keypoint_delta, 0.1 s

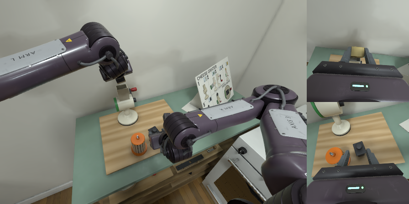R 17 476 326, -26 65 71, 95 4 31, 52. L -160 277 504, -21 58 79, 91 -16 37, 40. Base. Camera 598, 0 66 75, 100 0 0

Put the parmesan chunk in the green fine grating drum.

R501503496506501505506496505 L499508499492501496510498503
